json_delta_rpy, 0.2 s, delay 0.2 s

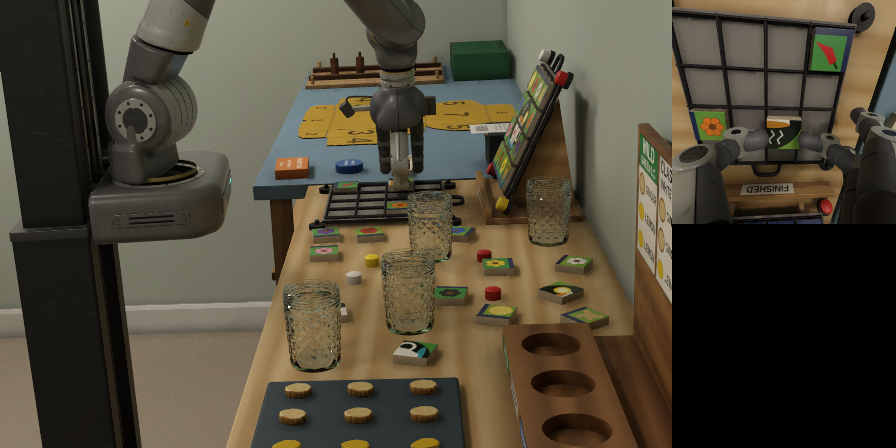R 466 163 41, 1 7 -100, 9 99 7, 35, tips 0 -31 158, 30 95 176, 0 28 161, -30 95 176. Base. Camera 326 -1764 563, 1 96 -30, 100 -3 -6

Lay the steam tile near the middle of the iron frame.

{"arm": {"position": {"x": -1.7, "y": 0.7, "z": -6.3}, "rotation": {"roll": -1.1, "pitch": 0.0, "yaw": 1.1}, "grip": 0.13}}
